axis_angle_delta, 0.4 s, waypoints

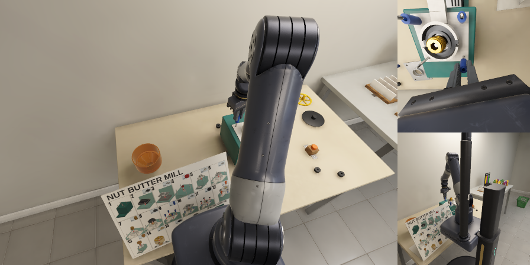R 501 -198 223, 0 0 -100, -27 96 0, 15. Base. Head -17 53. Camera 12 131 850, 58 -18 -80, -30 -96 0

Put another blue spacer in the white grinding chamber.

position: 0.1 0.0 -2.8; gripper: 1.1
base: 0.0 0.0 0.0
